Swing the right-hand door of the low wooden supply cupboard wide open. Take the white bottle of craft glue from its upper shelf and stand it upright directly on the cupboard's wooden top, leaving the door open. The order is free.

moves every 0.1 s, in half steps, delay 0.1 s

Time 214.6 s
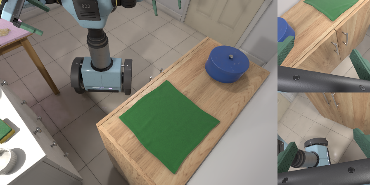C556 R410609409575565513499522402110e330621445 L543621456517557420409541509110e549621567

hold
L504498485499504503500e521512479
L509494463497508504500e543520455
L514492433495514507500e551512435
L518490409492520511497
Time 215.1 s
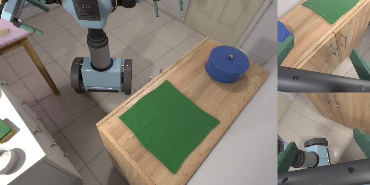C556 R410609409575565513499522402110e330621445 L544621450513556418409539512110e554623562

L519492396490524511500
L519494391488524512497
L517498392488522512500
L513502394486522513500
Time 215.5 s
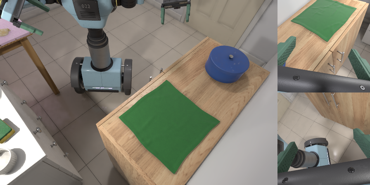C556 R410609409575565513498522402110e330621445 L548619428493550414409532526104e565624544

L510508391486522513500
L508514392484520512495
L504518394484520512500
L501520395482518513497
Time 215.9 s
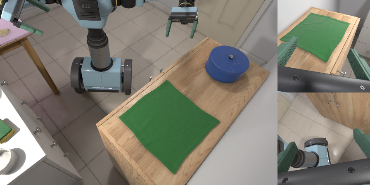C556 R410609409575565513498522402110e330621445 L550622405475540412411526537099e570627525

L496526395481518516500
L489532399479516517497
L481540405476514516500
L474546408475510517495
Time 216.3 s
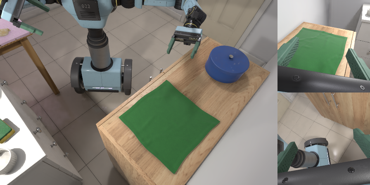C556 R410609409575565513498522402110e330621445 L549628383459524412414522546093e571632506

L463550418474506519500
L451554430474502519496
L441556451476496518500
L432554473480490518500e482572477
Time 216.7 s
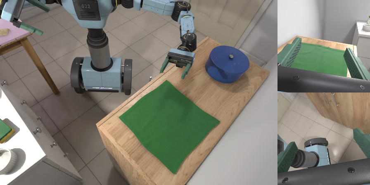C556 R410609409575565513498522402110e330621445 L540640366454502411413519546084e568641491

L424548494484486517496e480584492
L424538512491482513500
L426536527497478512496
L427536542502474513500
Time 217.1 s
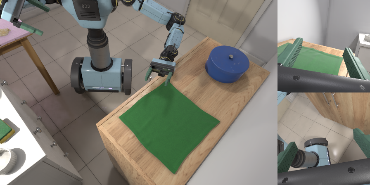C556 R410609409575565513499522402110e330621445 L524650366464489407407513534076e564659488

L429540552505472511497
L436546560510470511500
L442552563514468511500
L453560563519470511500
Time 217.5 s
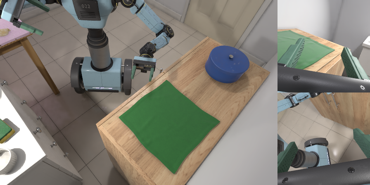C556 R410609409575565513499522402110e330621445 L509659378486492401401503514073e552684494

L462564558523472511495
L472568553525474510500
L481570549527476509500e449544522
L491570546529478510500e454536520
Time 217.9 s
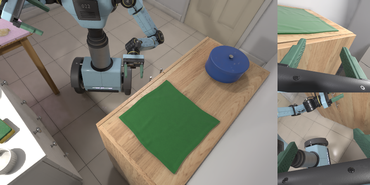C556 R410609409575565513499522402110e330621445 L502673390507508401400495492068e539698499

L498568543531478509496e461528516
L507566541530480508500e469520515
L513566540530480508500e476514514
L521564539532480507500e483510510
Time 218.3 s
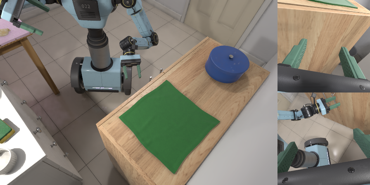C556 R410609409575565513499522402110e330621445 L502688400521531407403492475064e531705504

L526560536533480509497e486508509
L536558534533482509500e492504506
L543556530532482507500
L552554526532482507500
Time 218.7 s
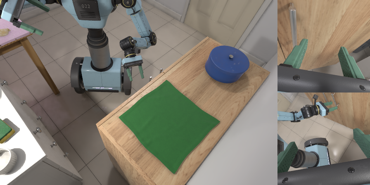C556 R410609409575565513499522402110e330621445 L509700408531553421409494460061e528706506

L557550521529482506500
L548538517524484504500
L536526514520488504500
L519512507
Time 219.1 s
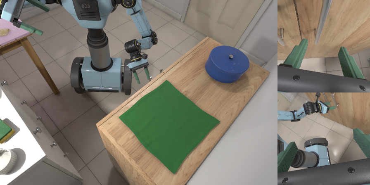C556 R410609409575565513499522402110e330621445 L519710413537569437414499448061e530705507

hold
hold
hold
L507508488500498500491
L518514473500496500478
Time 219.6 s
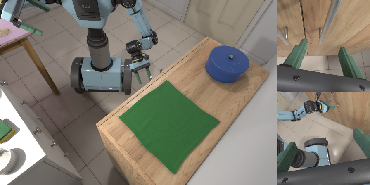C556 R410609409575565513499522402110e330621445 L521711413537571440415500447061e530705506

L527520460500496500500e495500480
L533524453500494500492e493500477
L527522460e494500478
L520516473500496500500e498498486
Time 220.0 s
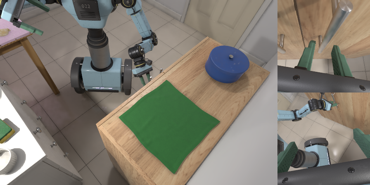C556 R410609409575565513499522402110e330621445 L526715406539571441417500444032e529705502

L511508486e498500492
Le501500497
hold
L500500500500500500468
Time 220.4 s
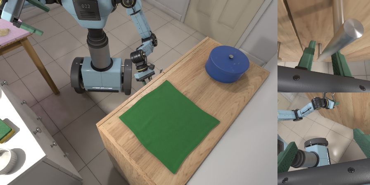C556 R410609409575565513499522402110e330621445 L529718402540571442418500443032e529705500

L500500500
hold
hold
hold
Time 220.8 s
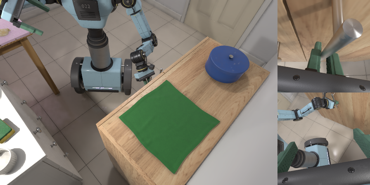C556 R410609409575565513499522402110e330621445 L529717402540571442418500443012e529705500

hold
hold
L500500500498500501500
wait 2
L494500505498498501500
L483500515498496501500
L461500530498494501500
L439500545498494501500
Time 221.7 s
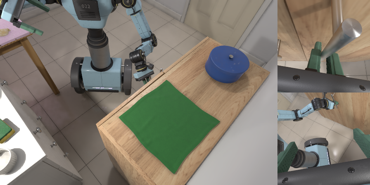C556 R410609409575565513499522402110e330621445 L528717403542571443419501441012e528705500

L421500553
L413502551499498503500
L411502545
L408502540
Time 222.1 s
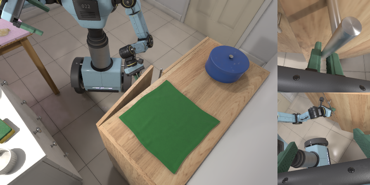C556 R410609409575565513499522402110e330621445 L513717413545570445422501437012e521709503

L406502534498506501500
L403502529
L409502524499506503500
L419502517501508502500
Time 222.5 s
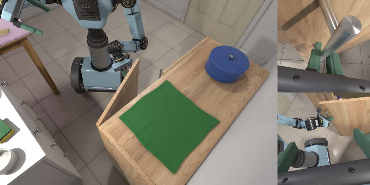C556 R410609409575565513499522402110e330621445 L493717422544570444421501438011e510713504

L437502508
L457502503498506501500
L475502499
hold
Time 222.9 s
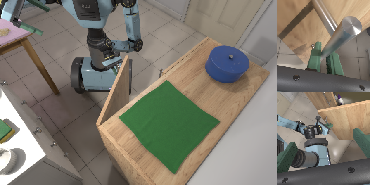C556 R410609409575565513499522402110e330621445 L480717425543571444420501440012e502714502

L496502497
L498502496
hold
L498502496498502501528
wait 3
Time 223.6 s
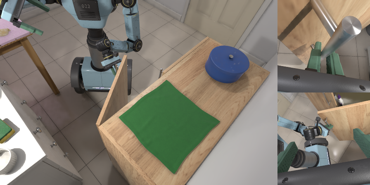C556 R410609409575565513499522402110e330621445 L478717425542571444420501440012e501714502

hold
hold
hold
L502500499500502500500
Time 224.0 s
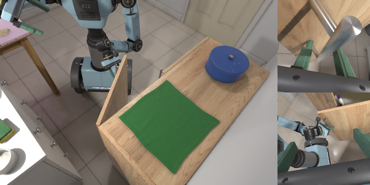C556 R410609409575565513499522402110e330621445 L478717424542571443419500441040e501714502

L494500510500506500520e491502518
L477500526500510500500e473508546
L461498534496514502500e462508558
L452494525493516503500e470504548
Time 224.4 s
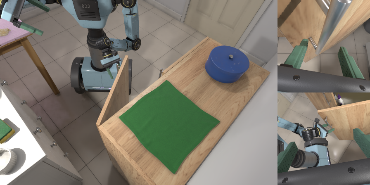C556 R410609409575565513499522402110e330621445 L475717428539571441416500445060e499715506

L442484508487518504500e481502520
L428468488482524504500e488500494
L433452466479528503500
L452438441479528503500
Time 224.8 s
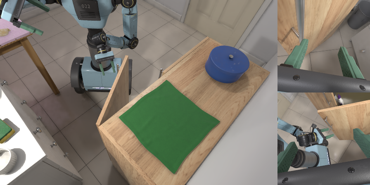C556 R410609409575565513499522402110e330621445 L461712428526565428409492460060e494715512

L473426426480524501500
L490418423483522497500
L501416428485520496500
L510414433488520497500
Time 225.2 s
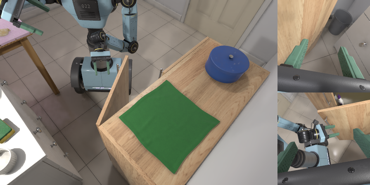C556 R410609409575565513499522402110e330621445 L456696412513554417403489478060e494714497

L519414438489518496500e525472417
L528412442491518495500e530468419
L541420447493518495500e533466431
L558432450497516495500e541466442
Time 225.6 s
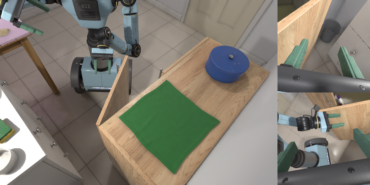C556 R410609409575565513498522402110e330621445 L461678399503548412401491492060e498708480

L573452454504514494500e556464455
L587474456510512493500e591452463
L595494461516510492500e624438476
L598510468521510492500e635428490
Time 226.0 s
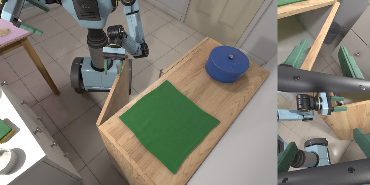C556 R410609409575565513499522402110e330621445 L478669389496552414400496502060e512700469

L592526478528512493500e614436505
L575546490532514493500e578454514
L551560500532516493500e560462518
L528570508532516493500e543474515
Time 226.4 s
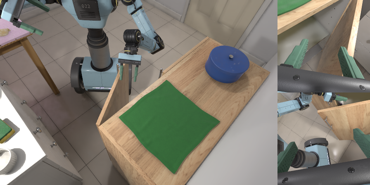C556 R410609409575565513499522402110e330621445 L496676385492569428401500511060e535687469

L514564511527514496500e520488508
L503550512521510499500
L492532511514506498500
L478514510
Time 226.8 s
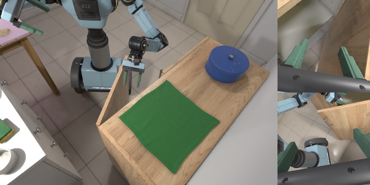C556 R410609409575565513499522402110e330621445 L499688388488581442402499520060e541683472

L454502515e497494490
L430500525498500501500e488496484
L413500531e467512478
L400500532496502502500e449522471
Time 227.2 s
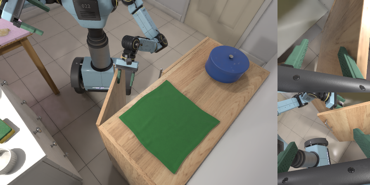C556 R410609409575565513499522402110e330621445 L487690392488581443402500520060e539683470

L399498526e440522467
L399498520496500502500e432518464
L396498510496500502500e425514463
L393498505496500502500e420510463
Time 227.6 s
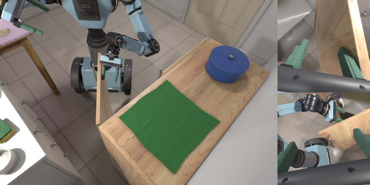C556 R410609409575565513499522402110e330621445 L466689396487579441402499521060e527687463

L396498497496500500500e418504464
L397498489496500500500e417498467
L397500481496500502500e416494469
L398498472496502502500e418488473
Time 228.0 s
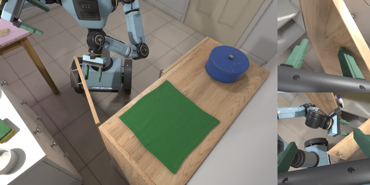C556 R410609409575565513499522402110e330621445 L443689395488578438402500520060e509688455

L403498464496502502500
L410498461496502502500
L422500458496500502500
L435498458496500502500
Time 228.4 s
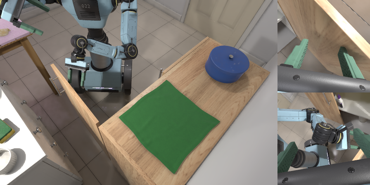C556 R410609409575565513499522402110e330621445 L423689387487576436402500521060e492684449

L450498464496500502500
L466498474
L480500485
L492500493
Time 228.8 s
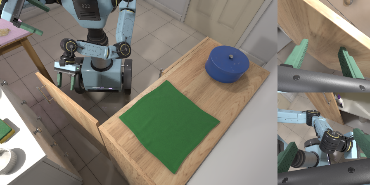C556 R410609409575565513499522402110e330621445 L413688380487575435402500520060e482679446

hold
hold
hold
hold
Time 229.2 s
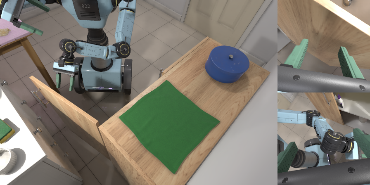C556 R410609409575565513499522402110e330621445 L413688380486575435402500520060e481678445

L525512497496494500503
L552524493493486499508
L577536490492476497500e543534519
L595542485489470496506e547536524
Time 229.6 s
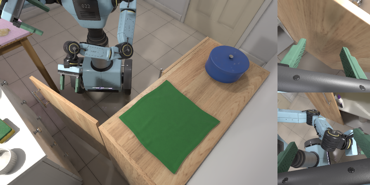C556 R410609409575565513499522402110e330621445 L420692379491572432401501513068e485681446

L604546486489468496500
L607546486488468497506
L608546488487468495500
L608544490487468495507
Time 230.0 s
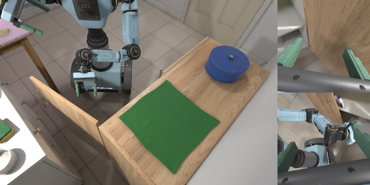C556 R410609409575565513499522402110e330621445 L443701376510566426401504490080e496688452

L608544495488468494500
L609542496488468494506
L608542499487468495500
L609540501488468497506
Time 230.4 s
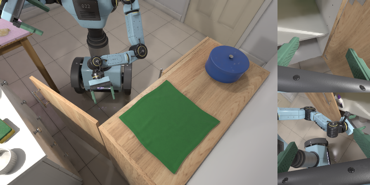C556 R410609409575565513499522402110e330621445 L466710375530558425406505466093e508692458

L610540503487470495500
L608538503487470495506
L610538507487470495500
L611536509487470495504
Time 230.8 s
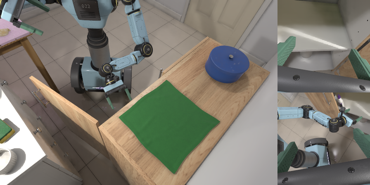C556 R410609409575565513499522402110e330621445 L489719376549550428416503445105e517695465

L608536512488472494500
L600534514489474496500
L583526511490478498500
L560518509492484497500
